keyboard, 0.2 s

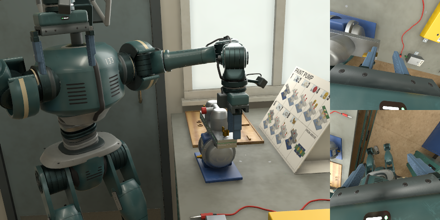R -236 132 783, 0 100 0, -80 0 -60, 110. L 175 365 884, 0 100 0, 9 0 -100, 42. Base. Camera 558, -2 31 95, 100 6 0

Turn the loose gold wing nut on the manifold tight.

L> a16 s4 x1
